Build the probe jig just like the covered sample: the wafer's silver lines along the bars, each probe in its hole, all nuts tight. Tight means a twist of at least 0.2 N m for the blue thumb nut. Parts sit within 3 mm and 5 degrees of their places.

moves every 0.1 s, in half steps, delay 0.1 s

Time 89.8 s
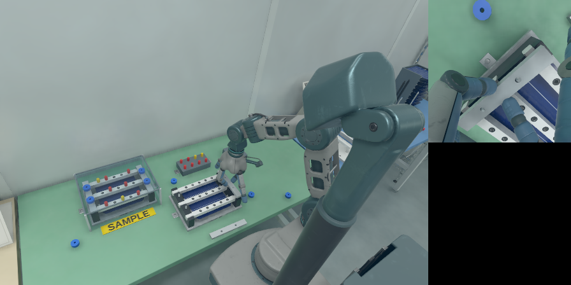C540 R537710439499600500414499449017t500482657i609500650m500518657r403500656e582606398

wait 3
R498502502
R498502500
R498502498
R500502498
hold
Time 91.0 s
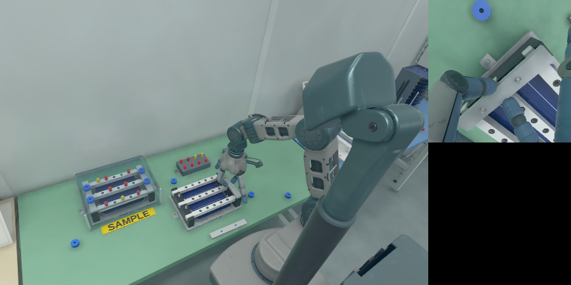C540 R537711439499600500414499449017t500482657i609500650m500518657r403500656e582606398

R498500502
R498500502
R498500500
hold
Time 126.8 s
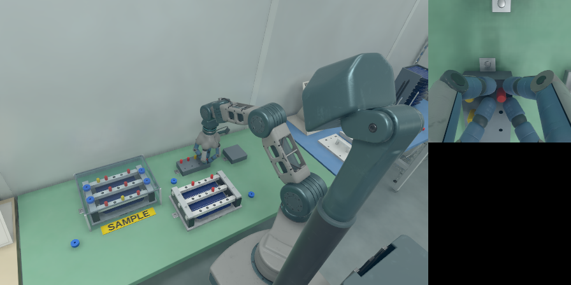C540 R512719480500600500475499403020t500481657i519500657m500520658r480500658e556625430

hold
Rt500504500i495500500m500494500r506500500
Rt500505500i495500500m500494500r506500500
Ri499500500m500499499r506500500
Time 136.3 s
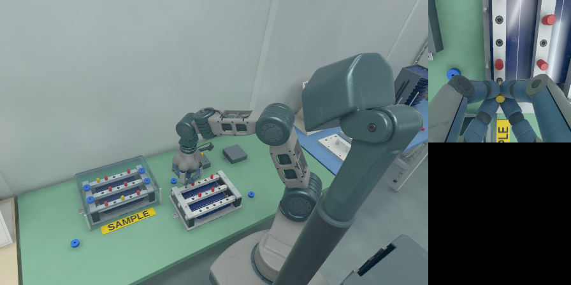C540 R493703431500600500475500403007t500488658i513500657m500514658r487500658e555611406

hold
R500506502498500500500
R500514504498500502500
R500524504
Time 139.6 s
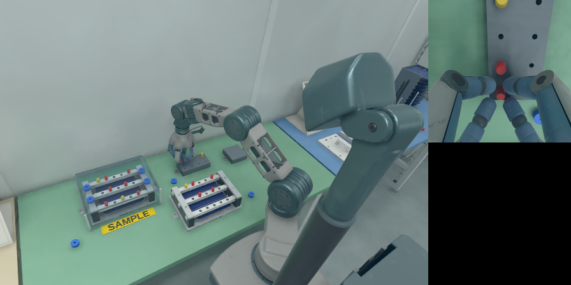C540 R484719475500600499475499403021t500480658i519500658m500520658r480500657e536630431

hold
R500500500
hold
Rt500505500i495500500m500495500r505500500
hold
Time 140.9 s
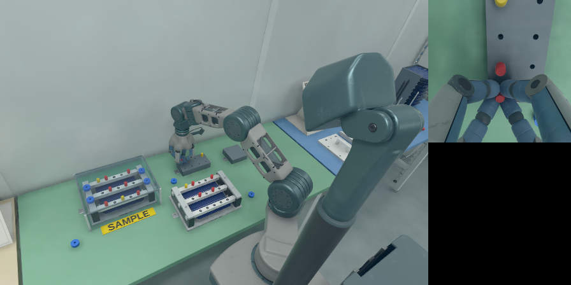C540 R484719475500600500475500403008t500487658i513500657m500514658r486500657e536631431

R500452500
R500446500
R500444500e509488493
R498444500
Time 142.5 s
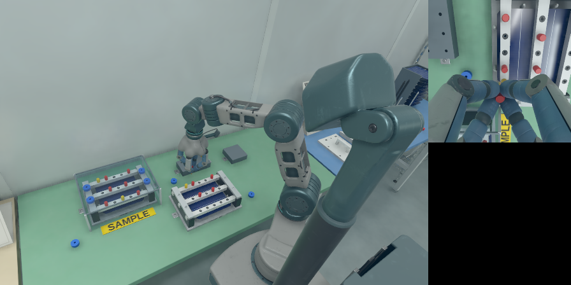C540 R500691430500600501475501403008t500487657i513500657m500514657r487500657e564605402

R544504382
R540510386
R531526409
R519544445
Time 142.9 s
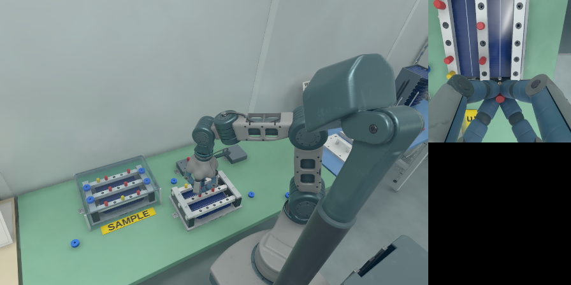C540 R508693408500600501475501403008t500487657i513500657m500514657r487500657e574603393

R509552475
R501550492
R500536498
hold
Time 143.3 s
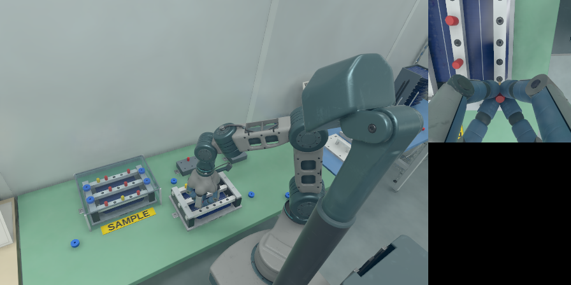C540 R509702404500600500475500403008t500487657i513500657m500514657r487500657e572603393

hold
hold
R498506502
R498514502
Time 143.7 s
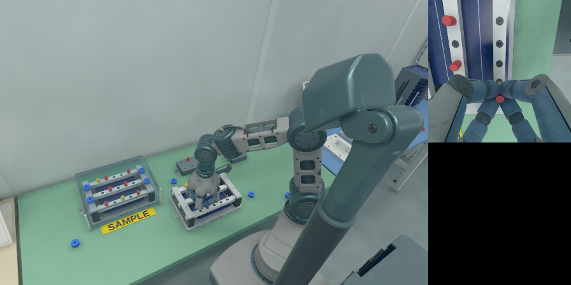C540 R509703405500600500475500403008t500487657i513500657m500514657r487500657e571604393

R498524502
R500530500
R500530500
R500524500
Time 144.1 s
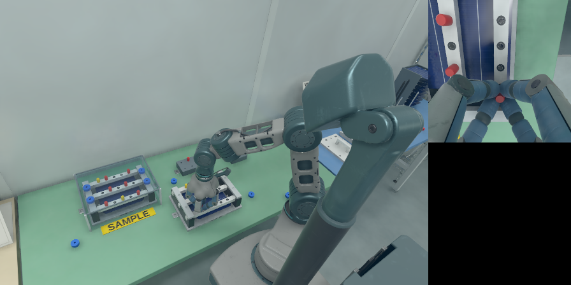C540 R509709405500600500475500403008t500487657i513500657m500514657r487500657e569604394

R500514500
hold
hold
hold
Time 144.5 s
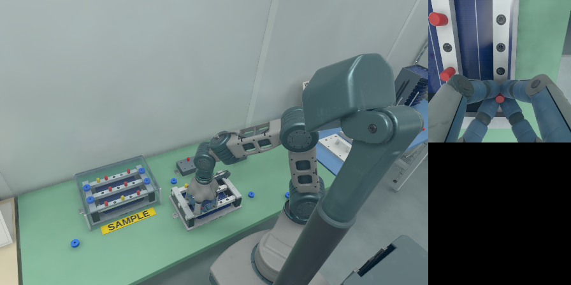C540 R509711405500600500475500403008t500487657i513500657m500514657r487500657e567605394

Rt500502499i496500498m500496498r503500498
Rt500501500i499500500m500499500r501500500
Rt500498500i502500500m500502500r498500500
Rt500496500i504500500m500504500r496500500
Rt500495500i505500500m500505500r495500500
R500498500t500496500i504500500m500503500r497500500
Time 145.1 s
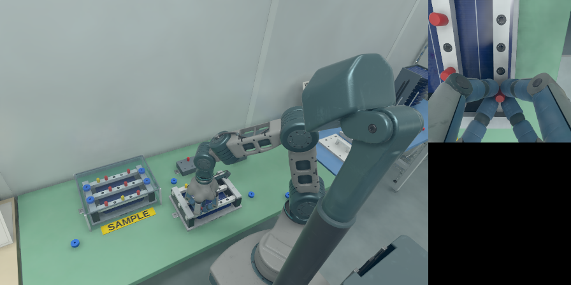C540 R509711405500600500475500403015t500483658i517500658m500518658r483500657e567605394

R500478500r498500500
R500454502t500499500
R499436508
R495434521
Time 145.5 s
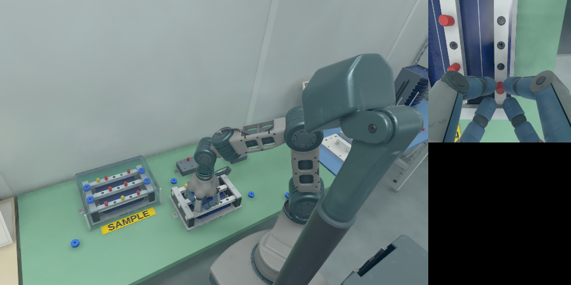C540 R509705405500600500475500403019t500481658i519500658m500519658r481500657e570604394

R485452558
R474476598
R469496623e455522542
R470506631e450530551
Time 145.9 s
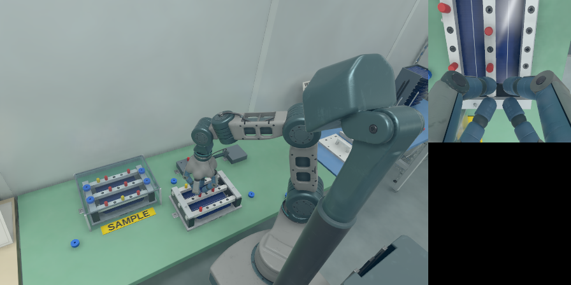C540 R505696420500600499476499403019t500481658i519500658m500519658r481500657e570604397

R472508630
R468508633
R466508631
R468508631
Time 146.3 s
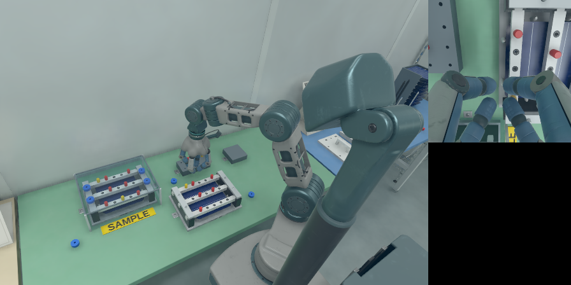C540 R499698447501600499476499403019t500481658i519500658m500519658r481500657e559610409

R468508631
R469514625
R476536598e459554558
R486558562
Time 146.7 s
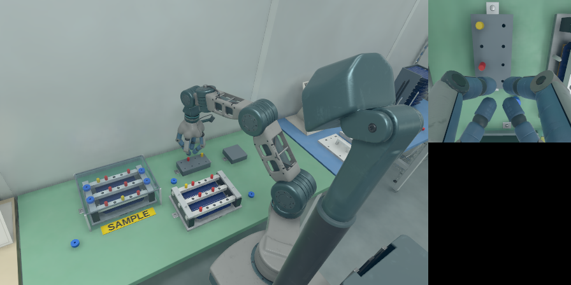C540 R493701475501600499476499403019t500481658i519500658m500519658r481500657e545622428

R494570531
R495570509
R498564500
R500552498
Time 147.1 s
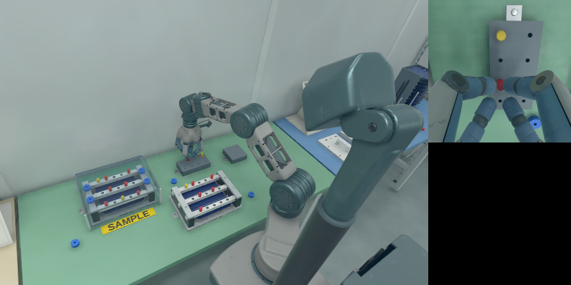C540 R492715479501600499476499403019t500481658i519500658m500519658r481500657e541629432

R500530498
hold
R500500500
hold
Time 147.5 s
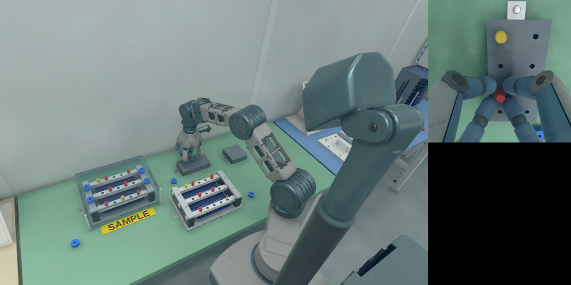C540 R492719479500600500476500403019t500481658i519500658m500519658r481500657e541630433

hold
Rt500506500i495500500m500495500r505500500
hold
Rt500506500i495500500m500495500
Rt500506500i494500500m500494500r505500500
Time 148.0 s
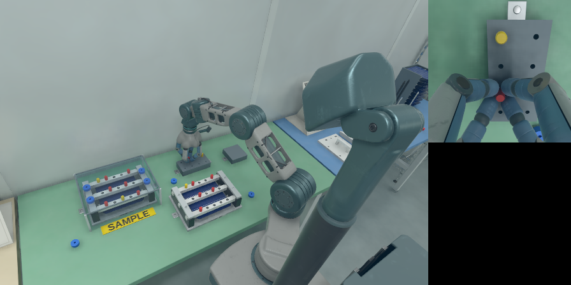C540 R492719479500600500475500403011t500486658i516500658m500515658r485500657e541630433

Rt500501499i499500499m500499499r505500500
Rt500503499i498500499m500497499r501500500
R500502500t500505497i493500496m500492496r505500497
Rt500507497i491500496m500491496r506500496
R500490500t500505498i493500497m500493497r505500497
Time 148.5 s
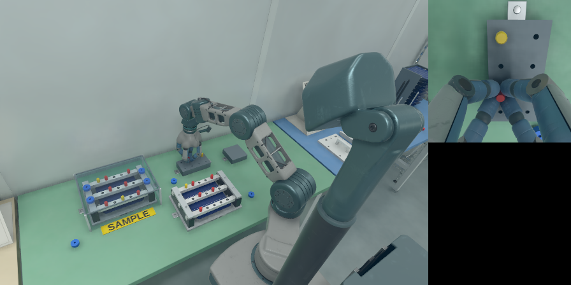C540 R492719479500600500475500403008t500487658i514500658m500515658r486500658e541630433

R500470500
R500454500
R500446500t500505497m500493496
R500444500
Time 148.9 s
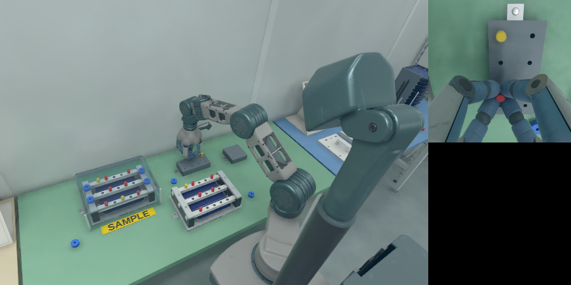C540 R492712479500600500475500403008t500488658i514500658m500514658r486500657e542627431

R500442500m500492496
R500444500i493500497r506500497
R500444500
R507444489e514484486
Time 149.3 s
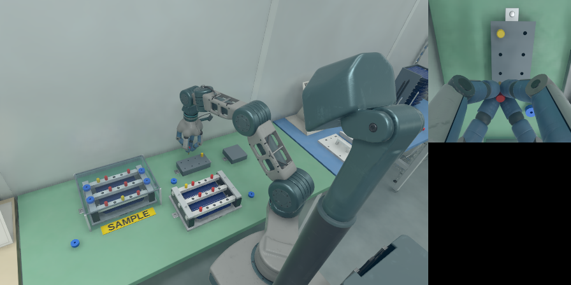C540 R492702479500600500475500403008t500488658i514500658m500514658r487500657e543624430

R522444469e531476474
R543456444t500506497i492500496m500491496
R561478420
R571494403r507500496
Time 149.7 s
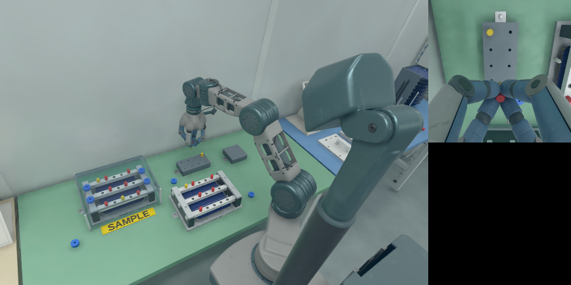C540 R498691471500600500475500403008t500488658i514500658m500514658r487500657e553615421

R576500396498500500500
R576500396
R574502398
R574502398
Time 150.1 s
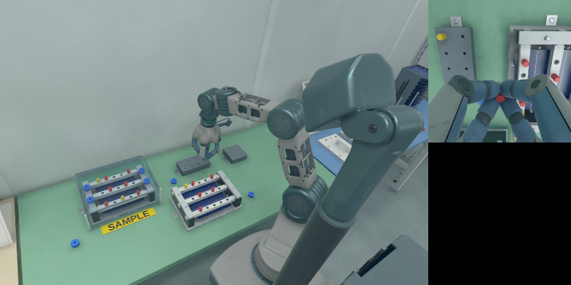C540 R513690450499600501475501403007t500488658i514500658m500514658r487500657e571606405

R576502398
R574504400
R571510405
R555526423
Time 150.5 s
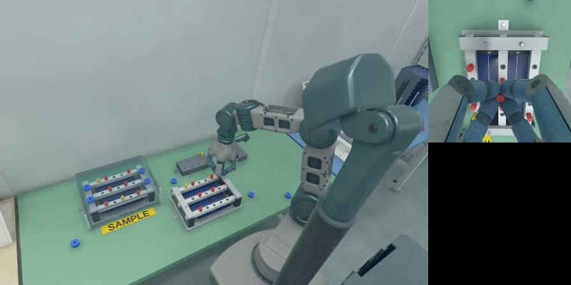C540 R529691429499600501475501403007t500488658i514500658m500514658r487500657e589601391

R533546454
R514554480
R503550496
R502534498
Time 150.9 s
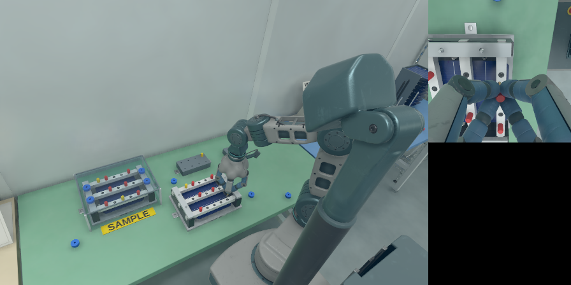C540 R535699420500600500475500403007t500488658i514500658m500514658r487500657e591601389

hold
R500502500
hold
hold
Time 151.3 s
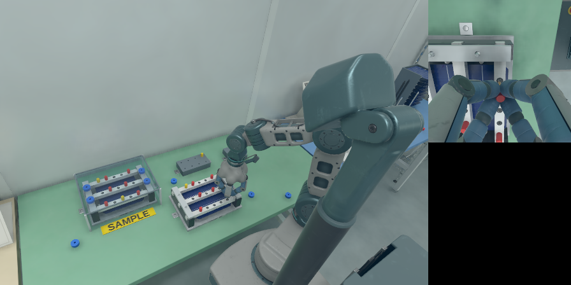C540 R535703420500600500475500403007t500488658i514500658m500514658r487500657e589601390

R498502502498500496500
R498506502497500494500
R498512502498500496500
R500516500e488508501
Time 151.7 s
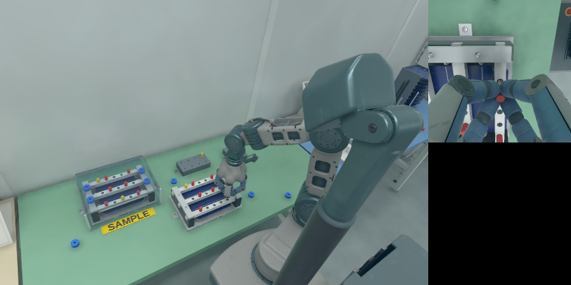C540 R535704420502600498475499403007t500488658i514500658m500514658r487500657e587601391

R500522500
R500528500
R498528500
R500522500
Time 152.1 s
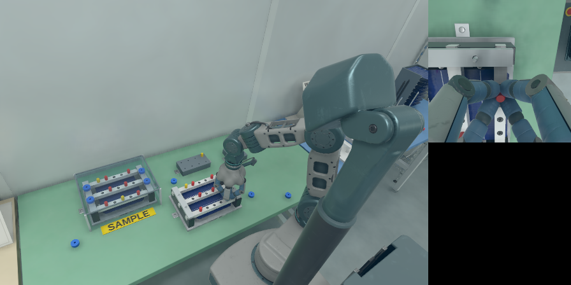C540 R535709420503600498475498403007t500488658i514500658m500514658r487500657e585602392

hold
R500504500
hold
hold
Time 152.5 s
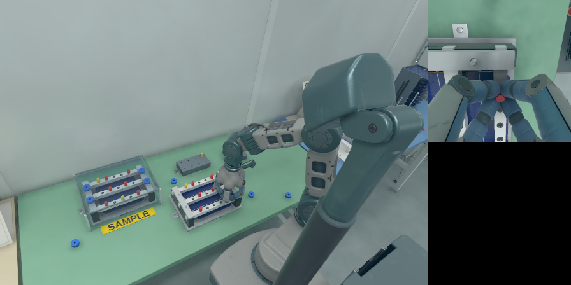C540 R535711420502600498475499403007t500488658i514500658m500514658r487500657e583603393

Rt500504499i493500497m500493497r505500498
Rt500501499i498500499m500498499r502500499
Rt500499500i501500500m500501500r499500500
Rt500497500i503500500m500503500r497500500
Rt500495500i505500500m500505500r495500500
R500496500t500493499i506500499m500506499r494500500
R500478500t500496499i503500499m500503499r497500500
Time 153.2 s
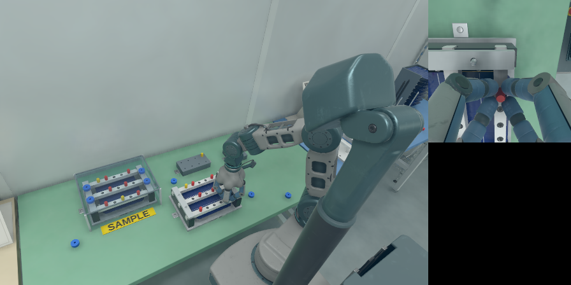C540 R535711420502600498475499403018t500482658i518500658m500519658r482500657e583603393

R500456502t500498500i501500500
R499440506
R494436517
R478452551
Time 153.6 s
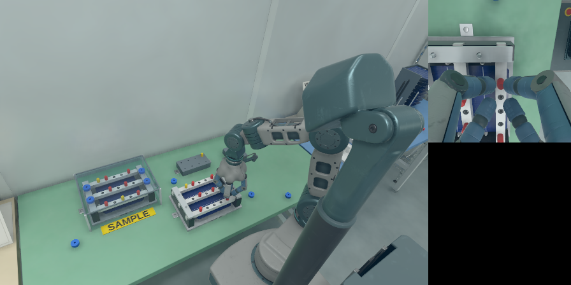C540 R534700422502600498475499403021t500480658i520500658m500520657r481500657e588601391

R462474587
R453496611500500500500
R450506619
R451508621502500502500
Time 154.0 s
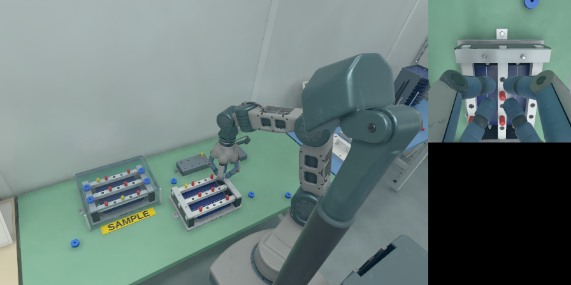C540 R527697439502600497475498403021t500480658i520500658m500520657r481500657e580603398

R451510621e435540577
R451510621504500501500e437546576
R453510621
R449512621504500503500
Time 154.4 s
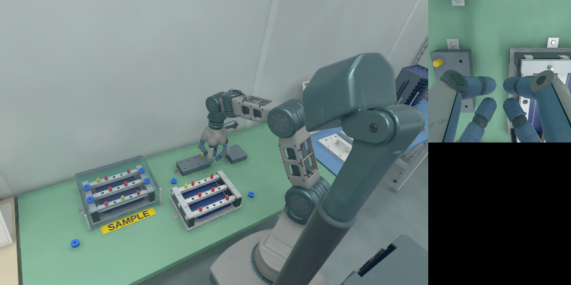C540 R517698465502600498475498403021t500480658i520500658m500520657r481500657e566611415

R450516617
R463534591
R475556560
R488568530
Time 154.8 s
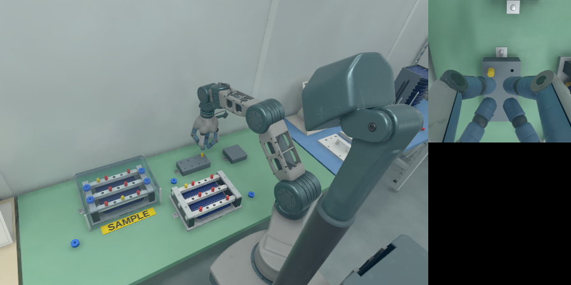C540 R508705487501600499475499403021t500480658i520500658m500520657r481500657e552624433

R495568511
R498562500
R500550500
R500528500
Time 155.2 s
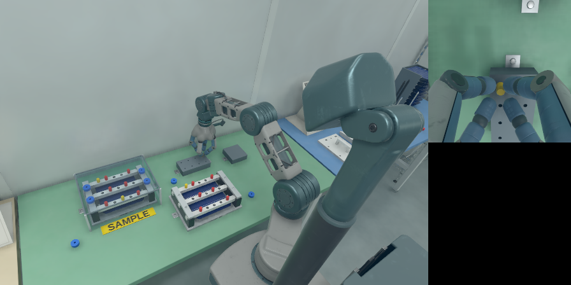C540 R507717488500600499475499403021t500480658i520500658m500520657r481500657e550628436

R500510500
hold
hold
Rt500505500i494500500m500496501r504500501
hold
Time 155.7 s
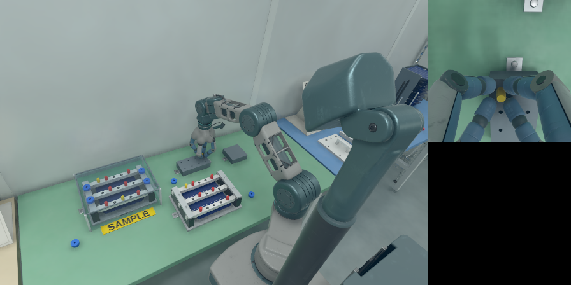C540 R507719488500600500475500403021t500480658i520500658m500520657r481500657e549629436

Rt500505500i494500500m500495500r505500500
Rt500505500i494500500m500494500r506500500
Rt500505500i496500500m500494500r506500500
Rt500506499i499500499m500499499r501500499
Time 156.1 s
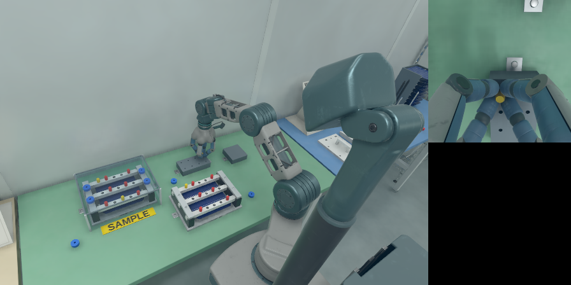C540 R507719488500600500475500403010t500486658i514500658m500516658r485500658e549629436

Rt500503498i493500496m500494496r506500496
Rt500505496i489500494m500490494r510500494
R500490500t500504497e506504497
R500470500
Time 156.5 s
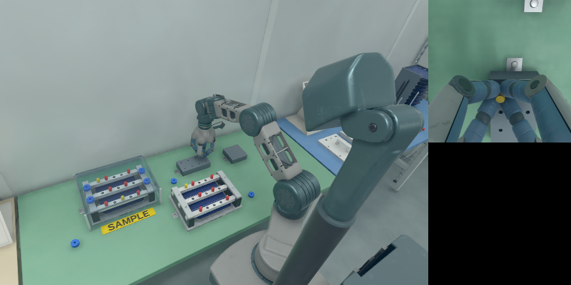C540 R507719489500600500475500403008t500488658i513500658m500515658r486500658e549629436

R500452500r509500496
R500444498
R500442500
R500442500
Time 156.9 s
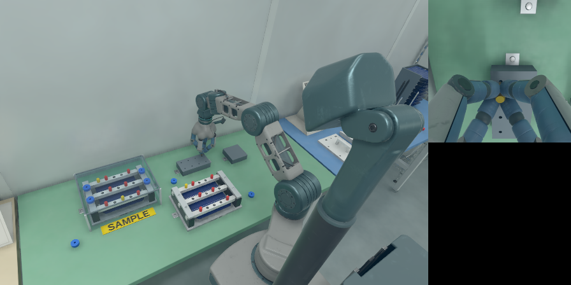C540 R507711488500600500475500403008t500488657i513500658m500515658r486500658e551626434

R500442500
R500440496
R505444475
R513454442
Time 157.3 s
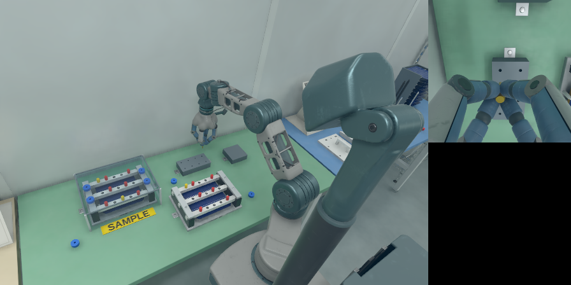C540 R507697488500600500475500403008t500488657i513500658m500515658r486500658e553621431

R519468409
R522482386
R525494374
R526498372
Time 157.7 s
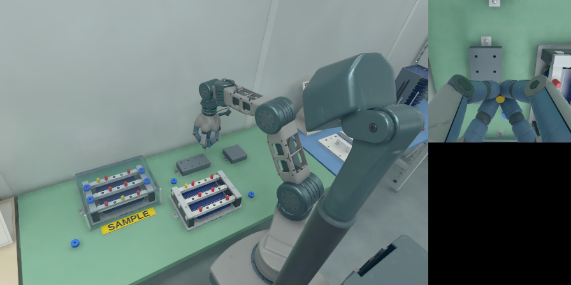C540 R510691471500600501475501403008t500488657i513500658m500515658r486500658e560613420

R526498372
R524498372
R524498372
R526496372
